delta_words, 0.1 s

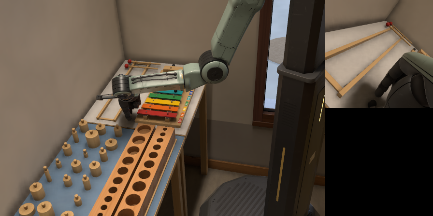R -224 1047 1375, 1 100 2, 8 -2 100, 10, tips 19 36 149, 21 77 150, 8 53 89, -13 48 80. Base. Camera 1814, -5 60 80, 100 8 0

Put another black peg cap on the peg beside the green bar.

R down 5 tipaway 0 close 6t501503500i500496499m500500500r500500500 B500500500
